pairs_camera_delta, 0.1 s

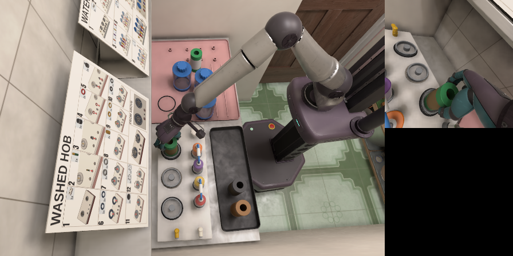R -95 61 981, -3 38 92, -84 49 -23, 54, tips 15 9 125, 24 78 126, 6 78 126, -10 40 66, -21 39 59. Base. Camera 1881, 3 -38 -92

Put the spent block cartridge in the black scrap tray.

position x=+1 y=-8 z=-17 grip=-5 thumb thumb_x=+1 thumb_y=+7 thumb_z=+0 index index_x=+0 index_y=-3 index_z=+0 middle middle_x=+0 middle_y=-5 middle_z=-2 ring ring_x=+0 ring_y=+0 ring_z=-1 little little_x=+0 little_y=+0 little_z=+0
